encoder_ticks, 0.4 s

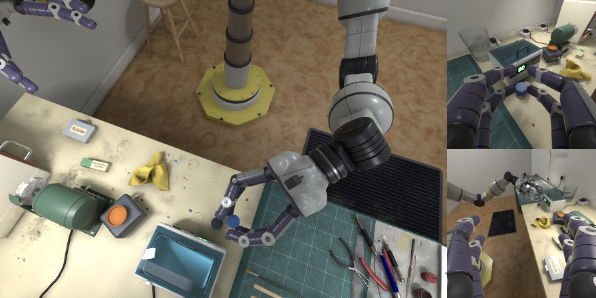R joints 36 37 0 99 -75 90 -130, 715 -323 276, 18 93 -33, 97 -22 -8, 202, tips 29 -117 235, 29 116 235, -29 116 235, -29 -116 235. L joints 39 21 -14 88 -120 63 -120, 979 229 116, 64 -64 -42, -70 -71 0, 25, tips 29 26 234, 29 -25 235, -29 -28 235, -29 27 235. Torso joints 504. Camera 1024 222 682, -36 -12 -92, -29 96 -1
2453,2469,2044,3178,1195,3068,574,202,29,-117,235,29,116,235,-29,116,235,-29,-116,235,2488,2283,1892,3044,688,2762,685,25,29,26,234,29,-25,235,-29,-28,235,-29,27,235,504

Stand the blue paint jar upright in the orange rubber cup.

2455,2469,2043,3178,1195,3069,575,202,29,-117,235,29,116,235,-29,116,235,-29,-116,235,2511,2221,1842,3096,568,2773,811,26,29,26,235,29,-25,235,-29,-20,232,-29,20,232,503
